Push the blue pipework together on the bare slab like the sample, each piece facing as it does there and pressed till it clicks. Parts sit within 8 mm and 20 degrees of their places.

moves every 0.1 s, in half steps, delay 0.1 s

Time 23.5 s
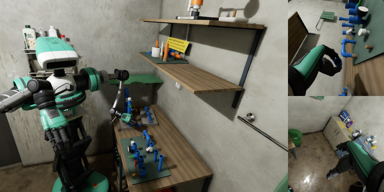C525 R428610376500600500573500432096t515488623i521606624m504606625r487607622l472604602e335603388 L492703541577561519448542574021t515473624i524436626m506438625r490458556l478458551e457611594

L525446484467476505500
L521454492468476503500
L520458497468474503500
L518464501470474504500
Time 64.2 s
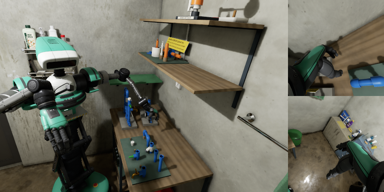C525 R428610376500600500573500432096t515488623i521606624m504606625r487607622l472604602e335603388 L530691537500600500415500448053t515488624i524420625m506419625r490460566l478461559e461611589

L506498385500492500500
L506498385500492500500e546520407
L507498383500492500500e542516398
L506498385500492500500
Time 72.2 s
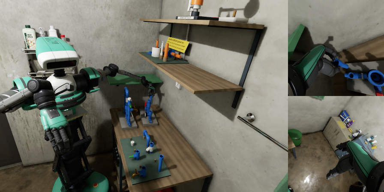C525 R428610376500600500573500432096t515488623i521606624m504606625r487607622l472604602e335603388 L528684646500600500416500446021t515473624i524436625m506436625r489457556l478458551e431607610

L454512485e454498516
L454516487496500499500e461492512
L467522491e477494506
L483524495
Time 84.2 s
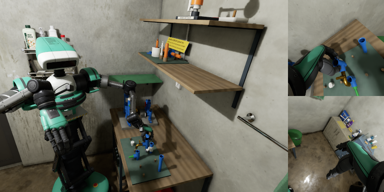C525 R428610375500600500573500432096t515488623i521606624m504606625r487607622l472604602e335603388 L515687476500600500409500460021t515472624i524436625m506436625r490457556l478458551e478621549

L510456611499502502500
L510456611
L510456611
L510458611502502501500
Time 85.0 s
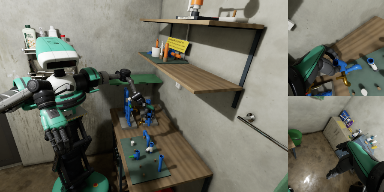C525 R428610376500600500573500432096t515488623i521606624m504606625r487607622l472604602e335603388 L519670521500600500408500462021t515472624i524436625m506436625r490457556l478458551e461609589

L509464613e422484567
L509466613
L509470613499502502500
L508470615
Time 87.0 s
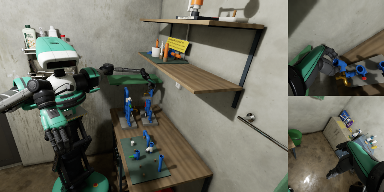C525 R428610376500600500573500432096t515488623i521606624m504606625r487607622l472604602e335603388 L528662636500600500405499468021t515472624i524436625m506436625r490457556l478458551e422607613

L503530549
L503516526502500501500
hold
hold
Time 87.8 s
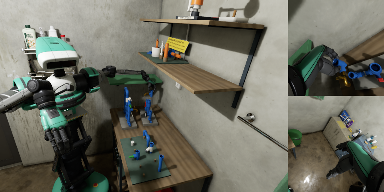C525 R428610376500600500573500432096t515488623i521606624m504606625r487607622l472604602e335603388 L529668647500600500405500468021t515472624i523436625m506436625r490457556l478458551e427611611

L453512484501496504500
L455514483501496504500e455498510
L468516489
L483518493499498504500
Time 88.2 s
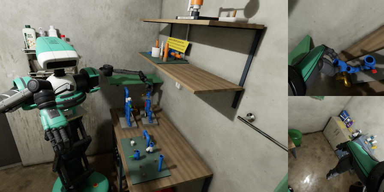C525 R428610376500600500573500432096t515488623i521606624m504606625r487607622l472604602e334602388 L520671644497600501406498466021t515472624i523436625m506436625r490457556l478458551e418610614

L494524498
L501524498
L502526499
L500526500t500481494m500511495
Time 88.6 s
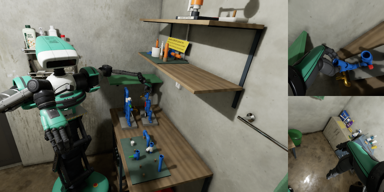C525 R428610376500600500573500432096t515488623i521606624m504606625r487607622l472604602e334602388 L519675643496600500406496465021t515472624i523436625m506436625r490457556l478458551e418611614

L498516501
hold
hold
hold
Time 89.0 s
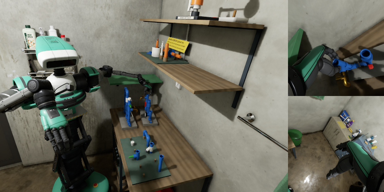C525 R428610376500600500573500432096t515488623i521606624m504606625r487607622l472604602e334602388 L519679644496600500406496465021t514472624i523436625m506436625r490457556l478458551e418612614

hold
L498506499t502477492i499510497m500513494
L498516501t504465485i498516494m499519491
L498522501499500502500t505462482i497518493m499521489
L498524501t505461482i497519493m499522489
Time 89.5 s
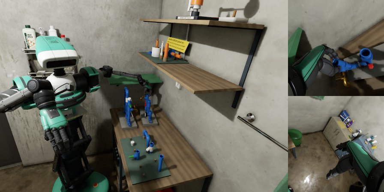C525 R428610376500600500573500432096t515488623i521606624m504606625r487607622l472604602e334602388 L519680644496600500406497465020t514472624i524437625m506436625r490457556l478458551e418612614

L495528503
L496532505t506460481m498521491
L496532505
L496532505500502506500
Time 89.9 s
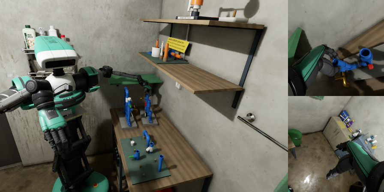C525 R427610375500600500573500432096t515488623i521606624m504606625r487607622l472604602e334602388 L519681643497600501406497465020t514471624i524437625m506436625r490457556l478458551e419613613

L496530505
hold
hold
L497512503499500502500
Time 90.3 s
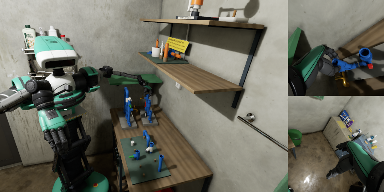C525 R427610375500600500573500432096t515488623i521606624m504606625r487607622l472604602e334602388 L519681643496600501406497466020t514471624i524437625m505436625r490457556l478458551e420613613

L500496500500500500500
L500494500
hold
hold
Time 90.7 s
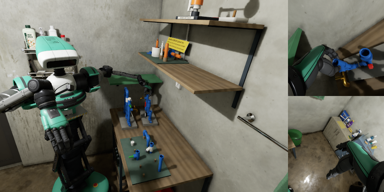C525 R428610376500600500573500432096t515488623i521606624m504606625r487607622l472604602e334602388 L519681643497600501406497466020t514471624i524437625m505436625r490457556l478458551e418612614

hold
hold
L500500500t502479493i498510497m500511496
Lt501500500i500501500m500501500
Lt500501500i500499500m500499500
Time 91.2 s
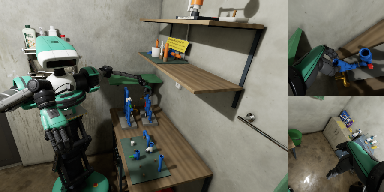C525 R428610376500600500573500432096t515488623i521606624m504606625r487607622l472604602e334602388 L519681643497600501406497466021t514472624i524436625m505436626r490457556l478458551e418612614

L500502500t500501500i500498500m500498500
Lt500501500i500498500m500498500
Lt500502500i500498500m500498500
Lt500508500i500492500m500493500r500500503l501502502
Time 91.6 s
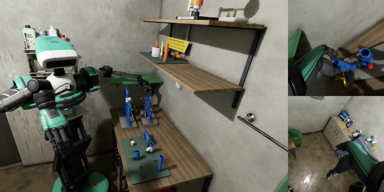C525 R428610376500600500573500432096t515488623i521606624m504606625r487607622l472604602e334602388 L519681643496600501406497466026t514474624i524434625m505433626r490457556l478458551e418612614

Lt501512500i500487500m501488500r500501504l501503503
Lr500503504l500502505
Lt500505500i499495500r500502505
Lt500501500r500501504l500500503
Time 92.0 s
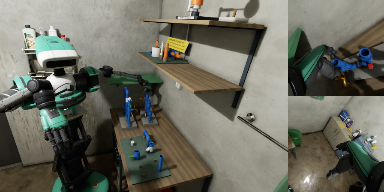C525 R428610376500600500573500432096t515488623i521606624m504606625r487607622l472604602e334602388 L519681643496600501406497466049t515485624i524421625m506421626r490460560l478461555e418612614

L500490500t500499500i500501500m500501499r500499503
L500476500i500501500r500500502l501500502
L500458492r500500502
L505442476l501500502
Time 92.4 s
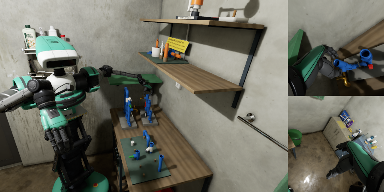C525 R428610376500600500573500432096t515488623i521606624m504606625r487607622l472604602e334602388 L519678643496600501406497466048t515485624i524422625m506422625r490460565l479461558e418611614

L514438452500502500500l500500501
L522444425500504500500l500500501
L528458404
L529468394500504500500e513490498
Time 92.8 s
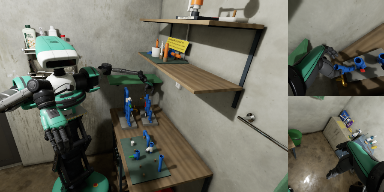C525 R428610376500600500573500432096t515488623i521606624m504606625r487607622l472604602e334602388 L522666632497600501406497467048t515485624i524422625m506422625r490460566l479461559e417606614

L529478392498504499500
L527484391498504499500
L525488391498504499500
L526490389
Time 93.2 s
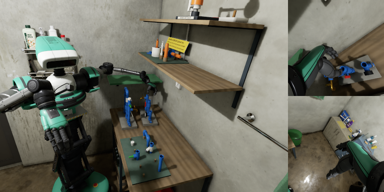C525 R428610376500600500573500432096t515488623i521606624m504606625r487607622l472604602e335602388 L528662610497600501405497470048t515485624i524422625m506422625r490460566l479461560e421604613

L524494388501504498500
L522498388500504500500
L522500388500504500500e546506484
L521500390498504499500e554512480
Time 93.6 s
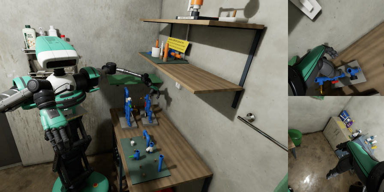C525 R428610376500600500573500432096t515488623i521606624m504606625r487607622l472604602e335602388 L532661588497600501404498472048t515485624i524422625m506422625r490460566l479461560e429603611

L520502389498504499500
L518504389500504500500
L516510388500504500500
L516510386501504498500
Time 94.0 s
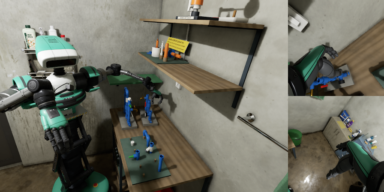C525 R428610376500600500573500432096t515488623i521606624m504606625r487607622l472604602e334602388 L536662566498600501403498474048t515485624i524422625m506422625r490460566l479461560e440604606

L516510388499504498500
L512514387500504500500
L511514389500504500500
L509516388500504500500
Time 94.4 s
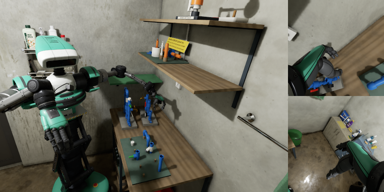C525 R428610376500600500573500432096t515488623i521606624m504606625r487607622l472604602e334602388 L539665543498600501403498477048t515485624i524422625m506422625r490460566l479461560e452606598

L509516390499504498500
L507520388499504498500
L507520390500504500500
L506522387500504500500
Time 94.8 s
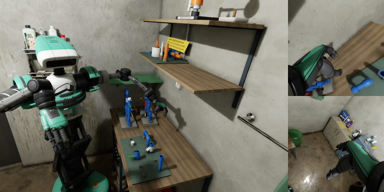C525 R428610376500600500573500432096t515488623i521606624m504606625r487607622l472604602e334602388 L541668521499600500402499480048t515485624i524422625m506422625r490460566l479461560e464608586

L505524389
L503526390499504498500
L500528392
L498528391499504498500e528514410
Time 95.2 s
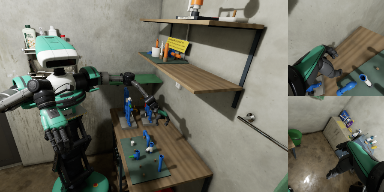C525 R428610376500600500573500432096t515488623i521606624m504606625r487607622l472604602e334602388 L542673498499600500402499482048t515485624i524422625m506422625r490460566l479461560e473611569

L498532391500504500500e520512408
L498530391501504498500e516516403
L496532393501504498500e508520400
L494536392499504498500e500522398
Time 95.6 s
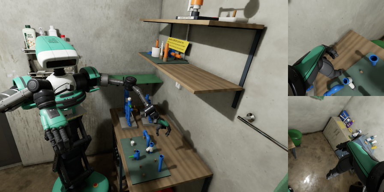C525 R428610376500600500573500432096t515488623i521606624m504606625r487607622l472604602e334602388 L542680476499600501401499484048t515485624i524422625m506422625r490460566l479461560e478614550

L494534398498504499500
L494532407
L496528422499502498500
L495524438499502498500
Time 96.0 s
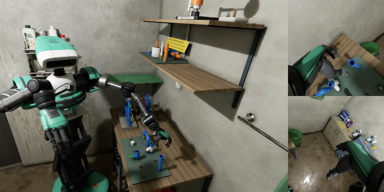C525 R428610376500600500573500432096t515488623i521606624m504606625r487607622l472604602e334602388 L540687456499600500401499487048t515485624i524422626m506422625r490460566l479461560e477619530

L497514460
L499506481500502500500
hold
hold
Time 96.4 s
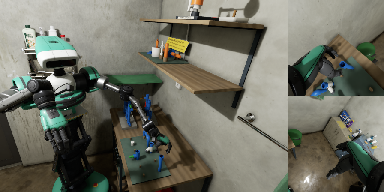C525 R428610376500600500573500432096t515488623i521606624m504606625r487607622l472604602e334602388 L540689449500600500401500488048t515485624i524422625m506422625r490460566l479461560e474622519

hold
L499516498t500497500i500503500m500502500
L498534493t500495500i500505500m500505500
L498546493i500505500
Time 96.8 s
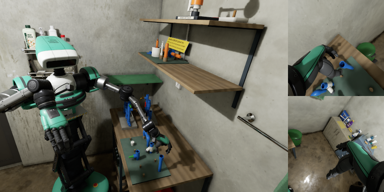C525 R428610376500600500573500432096t515488623i521606624m504606625r487607622l472604602e334602388 L540691449500600500401500488045t515483624i524423626m506423625r490460566l479461560e474622519

L501542496t500496500i500505500m500504500
L501536498t500496500i500505500m500504500
L500524500t500496500i500505500m500504500
Lt500496500i500506500m500504500
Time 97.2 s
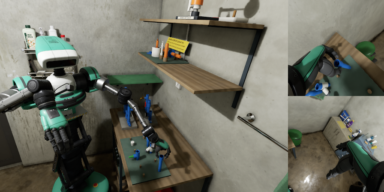C525 R428610376500600500573500432096t515488623i521606624m504606625r487607622l472604602e334602388 L540700448500600500401500488033t515478624i524430626m506429625r490460566l479461560e471626515

Lt500496500i500506500m500504500
Lt500496500i500506500m500504500
Lt500496500i500506500m500504500
L500500500t500501500i500501500m500504501
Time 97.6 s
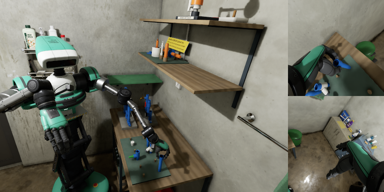C525 R428610376500600500573500432096t515488623i521606624m504606625r487607622l472604602e334602388 L540700448500600500401500488024t515475625i524437626m506435625r490460566l479461560e471627515

Lm500504500
Lt500494499i499505499m500501499
Lt501485497i499509498m500503498r500500498l500499498
Lt501482495i499510497m500504497r500500497l501500497
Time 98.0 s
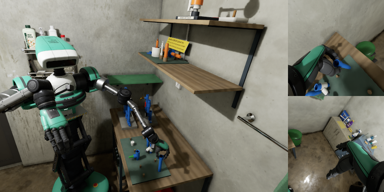C525 R428610376500600500573500432096t515488623i521606624m504606625r487607622l472604602e334602388 L540700448500600500401500488023t515475625i524438626m506436625r490460566l479461560e471627515

Lt502483496m500505498l501500497
Lm500506498r500500497l501500497
L500490500i498510497m500507498r500500497
L500472500r500500497l500500498
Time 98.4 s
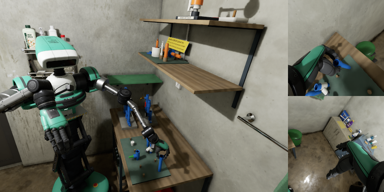C525 R428610376500600500573500432096t515488623i521606624m504606625r487607622l472604602e334602388 L540700448500600500401500488021t514474624i525438626m506436625r490460562l479461556e471627515

L502456513r500500497l500500498
L506446535e528466554
L511448563500502500500r500499498l500499498
L514454587t503483495
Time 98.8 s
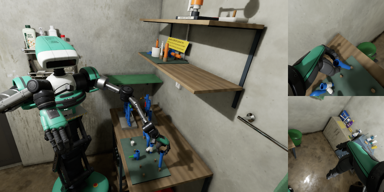C525 R428610375500600500573500432096t515488623i521606624m504606625r487607622l472604602e334603388 L541691454500600500401500488021t515474624i525438626m506436625r491460558l479460553e475621525

L516464604502504501500t503480494i497511496m500507497r499499498
L515468608t503479494i497512496m499508497r499499499l500499499
L512470610499504502500i497513496
L510470609r500498499l500499499
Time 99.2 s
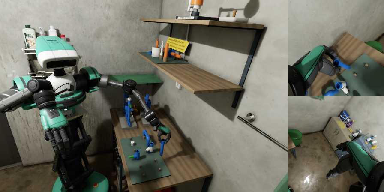C525 R428610376500600500573500432096t515488623i521606624m504606625r487607622l472604602e334603388 L544684475500600500400500491021t515473624i524438626m506437625r490459557l478459551e478617547

L510472611e488476599
L508474609500504500500e481476594
L506474610e476480589
L504472609e468482589
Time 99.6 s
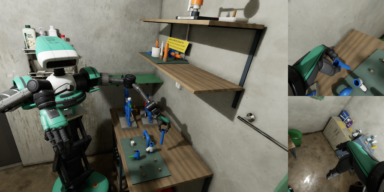C525 R428610376500600500573500432096t515488623i521606624m504606625r487607622l472604602e334602388 L545679494500600500400500493021t515473624i524438626m505437625r490457556l478458551e476614562

L501472611502502501500
L500472608502504501500
L498474608499504502500
L497474610499504502500
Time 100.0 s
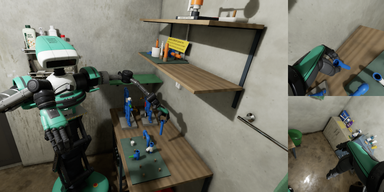C525 R428610376500600500573500432096t515488623i521606624m504606625r487607622l472604602e334602388 L546674516500600500400501495021t515473624i524438626m505437625r490457556l478458551e468610579

L495472611
L493472610500502500500
L491472610500502500500
L489474609500504500500e443492554
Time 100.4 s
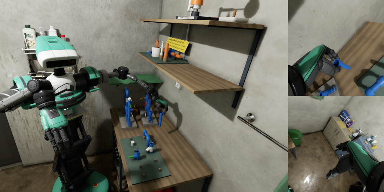C525 R428610376500600500573500432096t515488623i521606624m504606625r487607622l472604602e334602388 L545668538500600500400500497021t515473624i524438626m505437625r490457556l478458551e458607593

L485474608
L483476608500502500500t501479494
L481476609501502502500
L479478608501504502500
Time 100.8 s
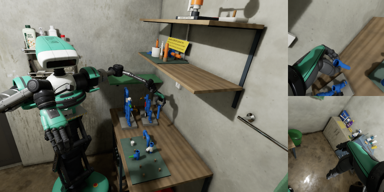C525 R428610376500600500573500432096t515488623i521606624m504606625r487607622l472604602e334602388 L541663563500600500400500499021t514473624i524438626m505437625r490457556l478458551e443604605

L479480610e444498529
L477482610500502500500
L476486605500502500500
L474492597500504500500
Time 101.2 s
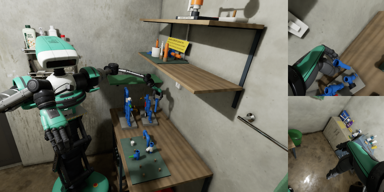C525 R428610376500600500573500432096t515488623i521606624m504606625r487607622l472604602e334602388 L537660582500600500400500501021t514473624i524438626m505437625r490457556l478458551e434604609

L479498581
L484500564
L490502541
L495500517
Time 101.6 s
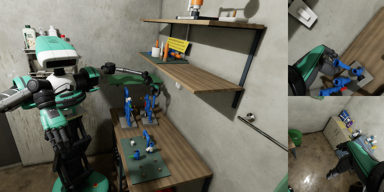C525 R428610376500600500573500432096t515488623i521606624m504606625r487607622l472604602e334602388 L533659598500600500400500502021t514473624i524438626m505437625r490457556l478458551e426604612

hold
L500498500
hold
L498500499
L488504490498500499500
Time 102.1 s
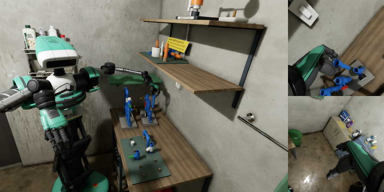C525 R428610376500600500573500432096t515488623i521606624m504606625r487607622l472604602e334602388 L533659599500600500400500502021t514473624i524438626m505437625r490457556l478458551e425604612

L478508481
L473514478497500497500e473506507
L473516478
L482518484
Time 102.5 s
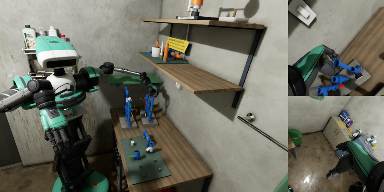C525 R428610376500600500573500432096t515488623i521606624m504606625r487607622l472604602e334602388 L529662596501600499400501502021t514473624i524438626m505437625r490457556l478458551e422604613

L492518491498502501500
L498522499
L500524500
L500526500t503479494i498514495
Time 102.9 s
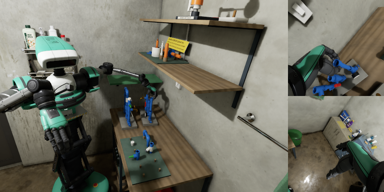C525 R428610376500600500573500432096t515488623i521606624m504606625r487607622l472604602e334602388 L527666594501600497400501503021t514473624i524438626m505437625r490457556l478458551e420604613

L500526500
L500516500
hold
hold
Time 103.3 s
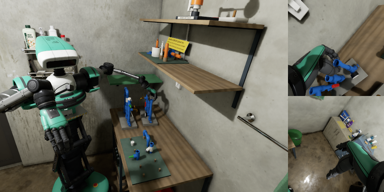C525 R428610376500600500573500432096t515488623i521606624m504606625r487607622l472604602e334602388 L527670594501600497400501503021t514473624i524438626m505437625r490457556l478458551e421605613

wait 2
L498508501t504475492i497516494m500510496
L498518501t506463484i496522490m500516492
L497524503502500501500t506460482i496524489m500518491
L498526501501500502500t506459481
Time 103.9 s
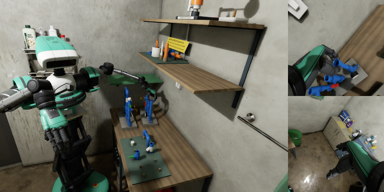C525 R428610376500600500573500432096t515488623i521606624m504606625r487607622l472604602e334602388 L527672594501600497400501503020t515473624i524439626m506437624r490457556l478458551e421605613

L497532503i498525489
L498536506t505458480i502524490m500518492
hold
L500536508
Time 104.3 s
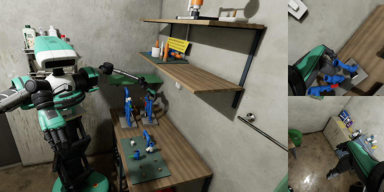C525 R427610375500600500573500432096t515488623i521606624m504606625r487607622l472604602e334602388 L527672594502600497400502503020t516473624i520438626m506438624r490457556l478458551e422605613

hold
hold
L496534505502498507500
hold
